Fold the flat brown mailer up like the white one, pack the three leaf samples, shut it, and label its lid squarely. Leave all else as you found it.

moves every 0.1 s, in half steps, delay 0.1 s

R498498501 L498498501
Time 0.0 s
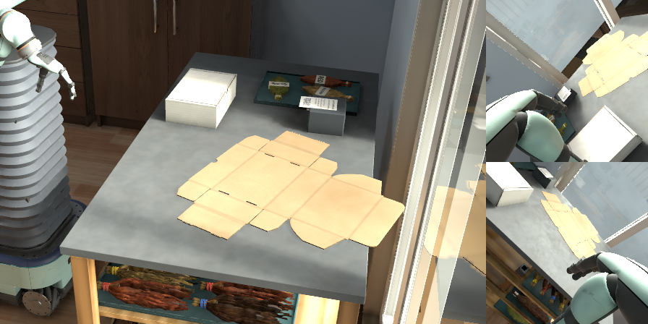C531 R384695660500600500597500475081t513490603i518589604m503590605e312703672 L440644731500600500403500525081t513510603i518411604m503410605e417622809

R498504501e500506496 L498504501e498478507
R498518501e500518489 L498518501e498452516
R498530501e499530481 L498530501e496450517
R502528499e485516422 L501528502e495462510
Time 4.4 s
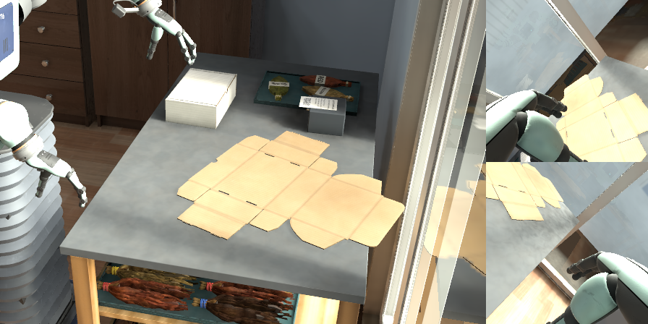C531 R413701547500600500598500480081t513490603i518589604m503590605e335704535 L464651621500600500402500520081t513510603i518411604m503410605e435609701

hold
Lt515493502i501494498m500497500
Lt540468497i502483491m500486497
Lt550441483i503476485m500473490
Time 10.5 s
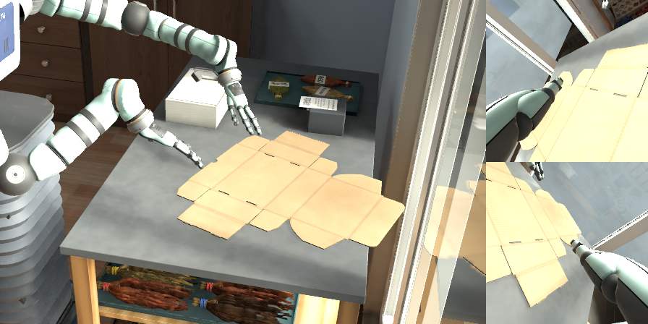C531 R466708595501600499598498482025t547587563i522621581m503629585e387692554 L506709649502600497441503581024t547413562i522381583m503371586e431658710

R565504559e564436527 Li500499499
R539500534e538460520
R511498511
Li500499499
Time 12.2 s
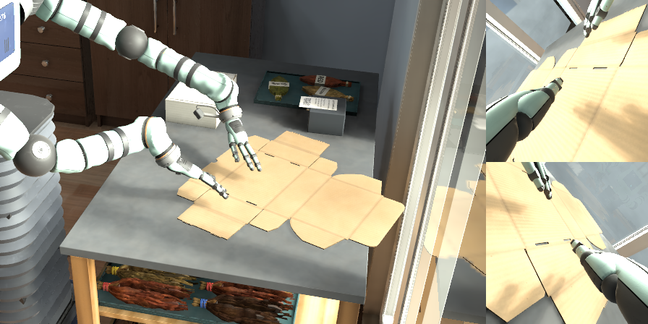C531 R479739605503600499598497482025t547587563i522621581m503629585e396685562 L507739649502600496441504581025t547413562i522379581m503371586e430671695

R497544499 L492544497
R497522499 L491520499
L491504499
Rm501497504 Li500502502m501502502
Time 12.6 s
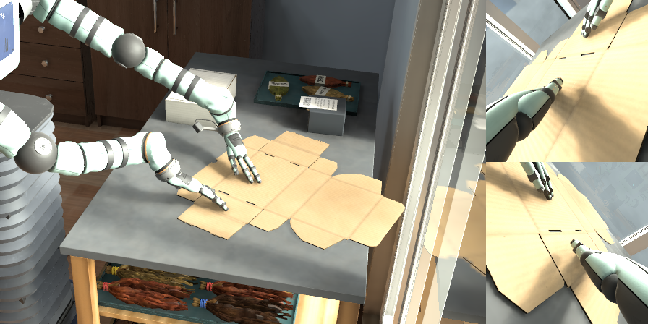C531 R479746605505600499598495482026t547587563i522621581m503631583e396685565 L507747649503600496441505581027t547413562i522378581m503368582e430672682

R499500498 L496500500503502501500i501501501m502502503
Ri500498502 Li501502502m502504505
Rm501498503 Li501501501m502504506
Ri500499501m501497504 Lm502504505
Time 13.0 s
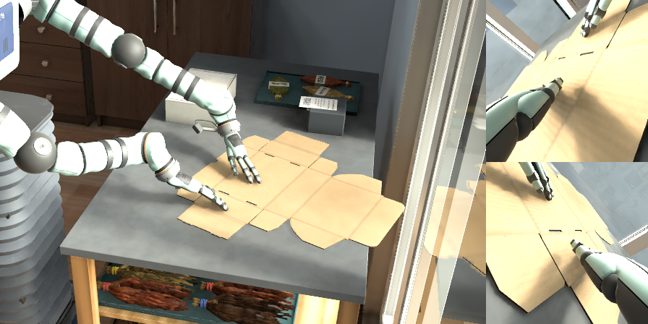C531 R479747605505600499598495482026t547587563i522621582m503631583e396685565 L507747649503600495442506581027t547413562i522379580m503368582e430671680

Ri501500499m501496505 Lm503505506
Li500502501m503504505
Lm503505506
Lm503506507
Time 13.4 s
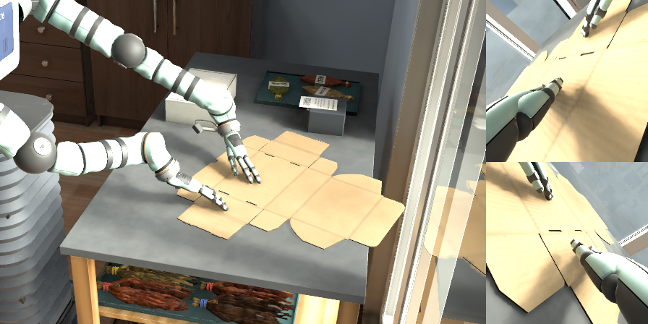C531 R479747605505600499598495482026t547587563i523620581m504631584e396685565 L507747648504600495442506581027t547413562i523379580m503368582e430671680

Rm500495505 Li500500501
Rm500495506 Li500499500m503507508
Ri499500500 Li500500501
R499502498m501494507 L492498501506502504500i500502502m503508508
R497510499m501495506 L488500513509502507500m503508509
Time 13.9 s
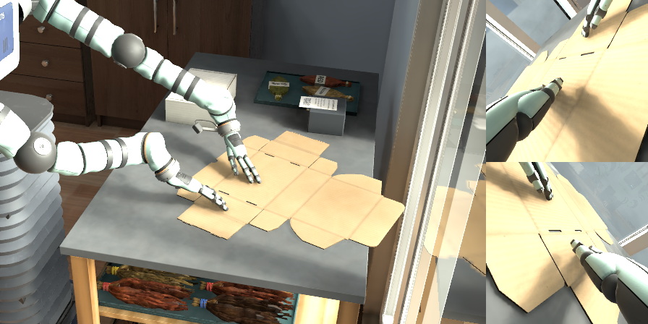C531 R479746605505600499598495482026t547587563i523620581m503630584e396685565 L507747648504600495441506581027t547413562i523379580m503369583e430671680

R498516501m501494507 L481504524514500510500m503509509
R498516501i500501500m501493508 L481506522512500508500
R497512497m501491510 L485508512m501510511
R484510487501498508500i501499502 L476508499506498504500i500502503e492506541
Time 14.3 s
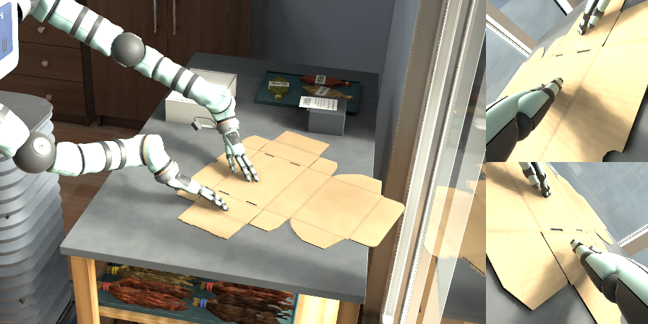C531 R479748605507600499598493482027t547587563i522622579m503632581e396685566 L505747651501600500441501581028t547413562i523378579m505367580e429673687

R467508474502494510500i501499501m501489511 L454508486506496504500m501511513e484510575
R445508461502492510500i500498502m499488513 L424508474504494505500i501503504m501512513e479508585
R427506449501490508500i499498503m498489513 L402508462505492507500m503513515e479504574
R422508442501490508500i498497504m497489512 L394508457505492507500i502505506m504514515e478506555
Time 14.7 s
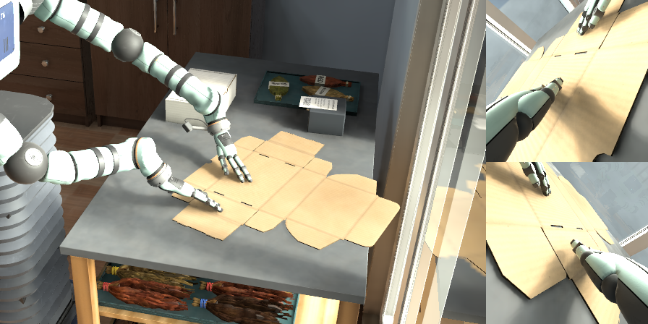C531 R473748601507600499599493486028t547587563i524623578m506633580e391689557 L498747649502600500438501578029t547413562i521377579m502367580e426675701

R424508441501490508500m496489512 L393510455505492507500m504515516e473516536
R425508443501490508500m496487513 L394512457505490509500m504516516
R424510446502490510500i498498502e449496428 L396512458507490508500i502504504m505516516
R425510445500490511500m496487513e451490429 L396512458507492506500m505517517
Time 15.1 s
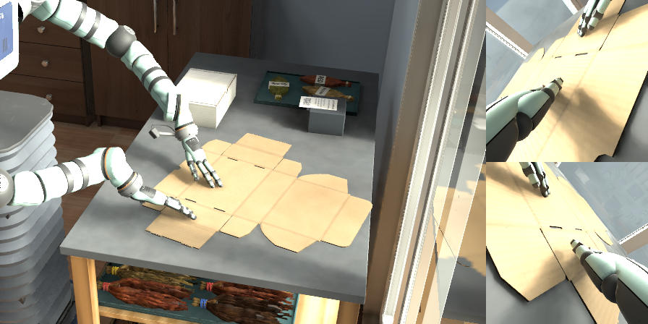C531 R457748590508600500600492495027t547587563i524622580m506632581e378693539 L477746639501600499431502573027t547413562i522378580m502368581e419678712

R425510445499490509500i498498502e449486434 L396512458505492507500i502504504m505518517
R425510445499490509500i498496503m496487514 L397512456505490509500i502505505m505519518
R425510445502490510500i498496504m496486515 L399512455507490508500
R424510446502490510500m496486515 L397512456507490508500m506520518
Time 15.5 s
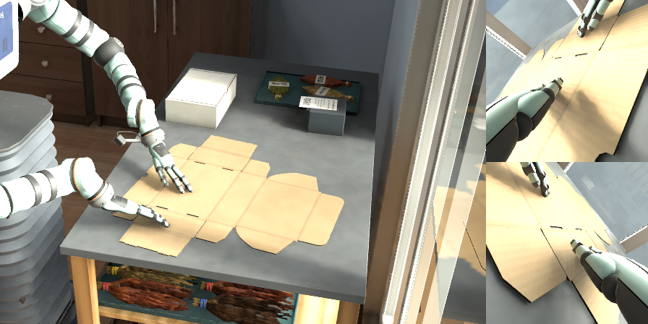C531 R441748579508600500600492505027t547587563i522622579m504632581e365691524 L457746630502600499425503566026t547413562i523380581m502369582e410688713

R426510447500490511500i499496504m496484516 L397512456505490509500
R427510449500490511500m496483517 L400512457506492510500i500504505m506521519
R428510451499490509500i500496504m497482518 L403512460506492510500i500504505m506522519
R441510456499494509500i501495505m497481518 L419512467505494509500i500504504
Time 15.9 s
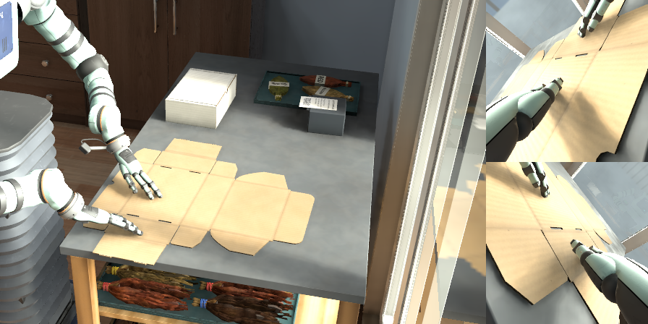C531 R426748569508600501599492514027t547587563i521621580m503632582e352684512 L436746621502600498419503559026t547413562i523380582m503369583e398698707

R456510468500496511500m497482517 L437512475507496508500e474522471
R474510482m497482517 L463512486i499503503m506523519
Ri501496505 L483514496506502510500
R494512496m497482517 Lm506524519
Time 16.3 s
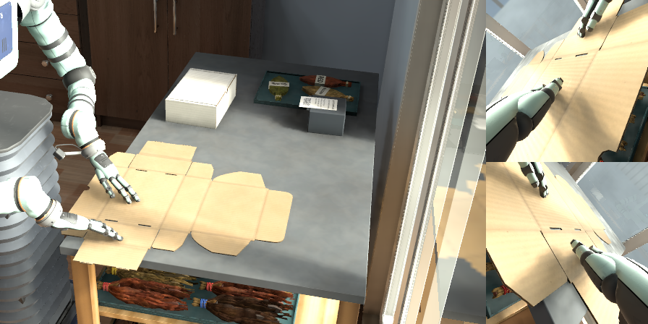C531 R417748563508600501598492519026t547587563i521620581m503631583e344679506 L424746615503600499416503555025t547413562i523380582m503370584e391704702

Ri501497504m498481517
R494508496i501495505 L492508501
R494482496i502496505m498480517e519480488 L492484501m507525520
R494458500499500509500m497480517 L499460503506504510500i499502502
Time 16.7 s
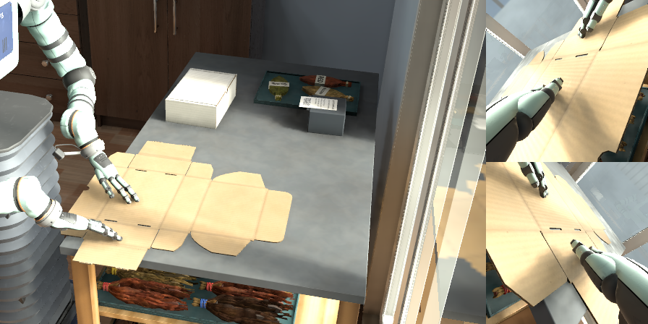C531 R417747563508600501598492518025t547587563i522620582m504631584e344679506 L424746615503600499416503555025t547413562i523381583m503370585e391704702

R492454531501492502500i501501499m498483513 L529454515503512507500i500499498m503521515
R487460567503482492500i500503496m499487508 L559460527501522502500i500497497m502510506
R485462585505476485500i499504496m502508494 L572462532497526497500i500497497m497492495
R485464585507476485500i499503497m502515489 L575462533494524496500m495481486
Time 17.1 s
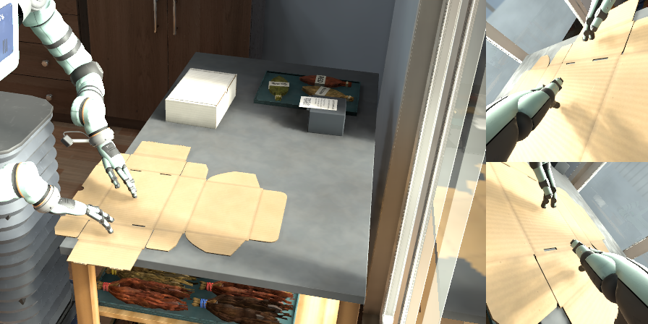C531 R415739569509600503596490525014t547587563i523618584m501610601e345677505 L431738617501600500422500562013t547413562i523382583m510394603e398700705

R485468583507476485500m502516488 L577462533496524495500m494481485
R485468583507476485500e515524522 L571466529497524497500
R485468583509476484500m500506493e517522523 L543478518497514499500m498493493
R486470576507478485500e517522523 L515490507
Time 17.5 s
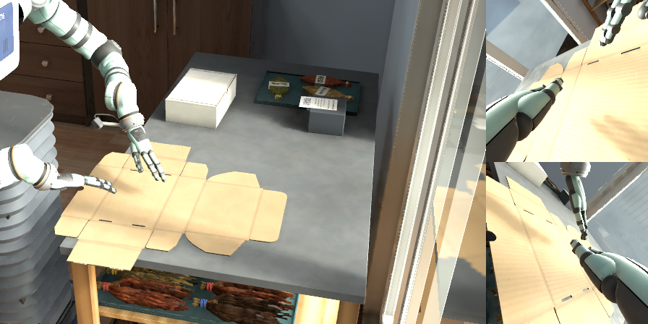C531 R413732588520597510588477541023t547587563i522620582m503624590e347683510 L448730624503600497435505576023t547413562i522380582m504374589e410687714

R490480547505486490500e510516515 Lm500498498
L496498500499500498500
R498498501m500501500
hold
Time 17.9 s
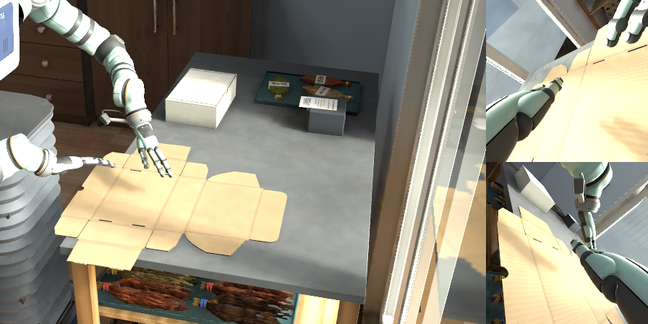C531 R412728599526595516581469550025t547587562i522620581m503628585e349686513 L450729625504600496436506577025t547413562i522380582m504371586e411685715

hold
R498498501
L498500501
L498502501
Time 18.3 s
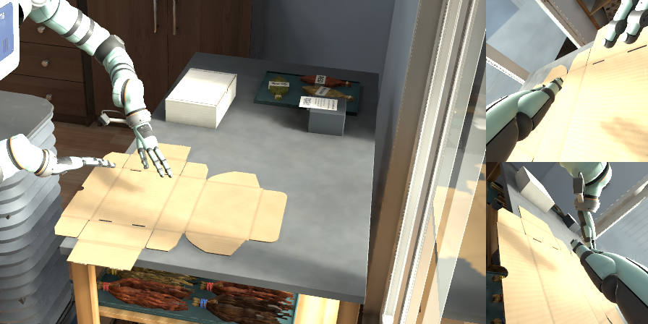C531 R412728598526595516581469549025t547587562i522620581m503629586e349686513 L450730625504600496436506577025t547413562i522380582m504371586e411686715

hold
hold
hold
Re484512508
Re452534525
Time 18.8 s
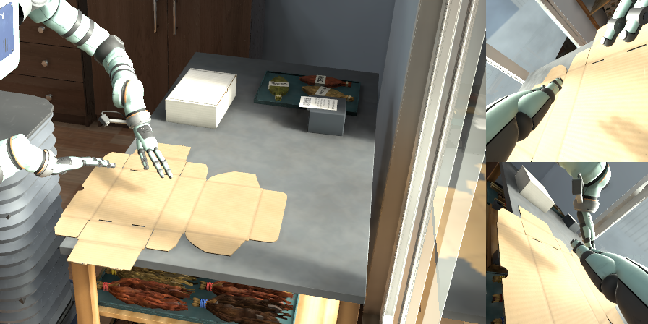C531 R412728598526595516581469549025t547587562i522620581m503629586e349686513 L450730625504600496436506577025t547413562i522380582m504371586e411686715

Re430548542
Re424550555
R499498503e426548565
Re429546577
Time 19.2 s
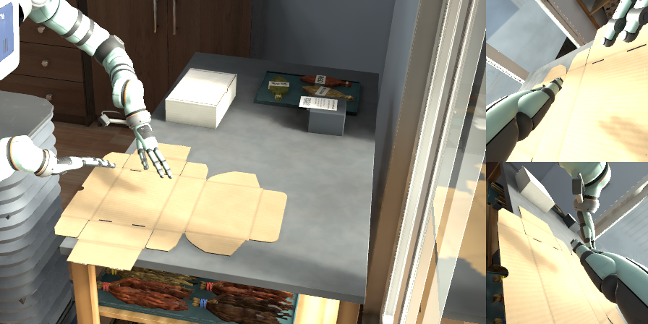C531 R412728598526595516581469550025t547587562i522620581m503629586e336695521 L450730625504600496436506577025t547413562i522380582m504371586e411686715

Re431540584
Re453526563
hold
R497498499 L498498501
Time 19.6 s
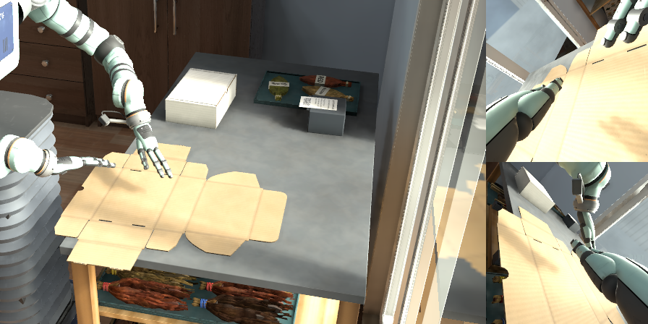C531 R412728599526595516581469549025t547587562i522620581m503629586e323703537 L450730625504600496436506577025t547413562i522380582m504371586e411686715

hold
hold
hold
Le482522492
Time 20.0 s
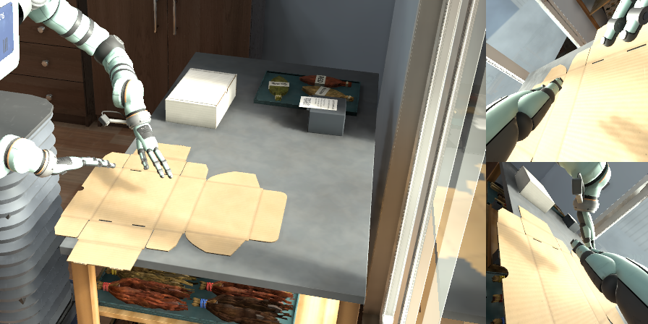C531 R412728598526595516581469549025t547587562i522620581m503629586e322703537 L450730625504600496436506577025t547413562i522380582m504371586e411686715

Le459546482
Le449554472
Le452546469
hold
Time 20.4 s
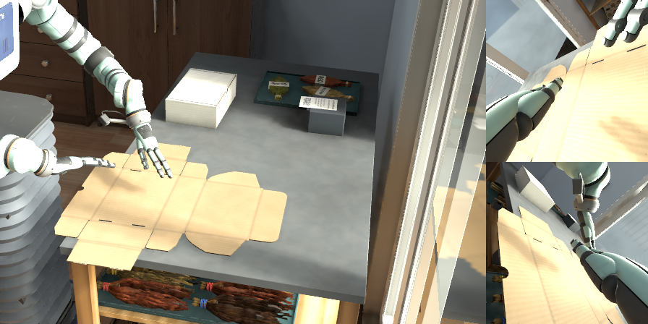C531 R412728598526595516581469549025t547587562i522620581m503629586e323703537 L450730625504600496436506577025t547413562i522380582m504371586e403693712

hold
Le496504495
hold
hold
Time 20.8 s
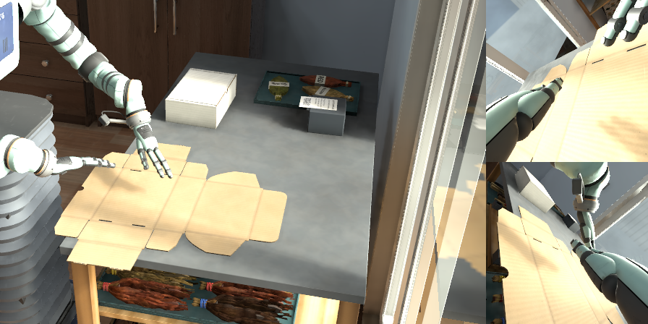C531 R412728598526595516581469549025t547587562i522620581m503629586e323703537 L450730625504600496436506577025t547413562i522380582m504371586e400697710

Rt501499500i500499501
Rt513488507i497494507m500487511
Rt519465522i494483515m500446520
Rt506440535i492478517m501416497
Rt472424537i493478515m502423466
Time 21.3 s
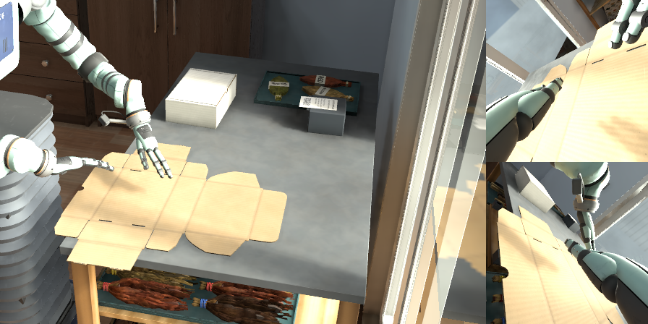C531 R412728598526595516581469549024t558577569i520615588m503613598e323703537 L450730625504600496436506577025t547413562i522380582m504371586e399697709

Rt454432523i496482509m501457458
Rt459458509i498489505
Rt477476498
Rt491489498m500500497
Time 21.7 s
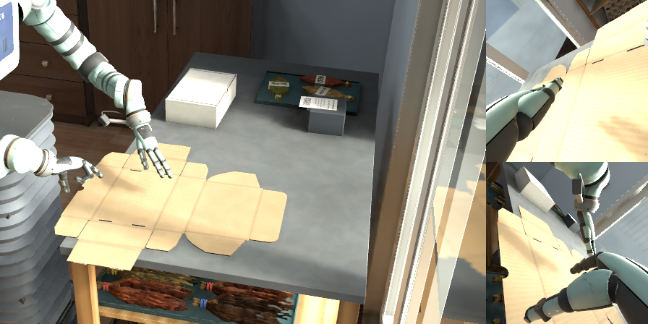C531 R412728598526595516581469549051t526500606i513591603m505537565e323703537 L450730625504600496436506577025t547413562i522380582m504371586e399697709

Rt493494498
hold
hold
hold
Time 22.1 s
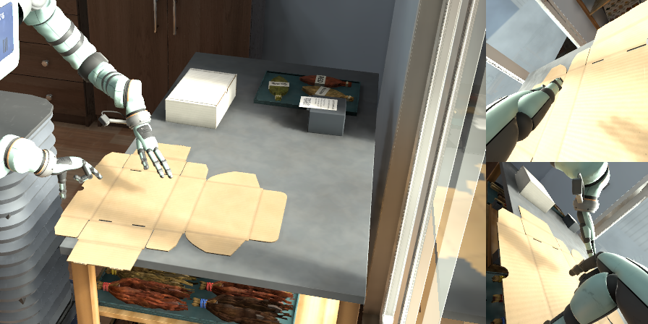C531 R412728598526595516581469549061t514489603i513589604m505537562e323703537 L450730625504600496436506577025t547413562i522380582m504371586e399697709

Lt509506504i498504504m500506506
Lt519527517i495513512m499538520
Lt512553533i492524519m500577508
Lt484573538i492525517m501582476
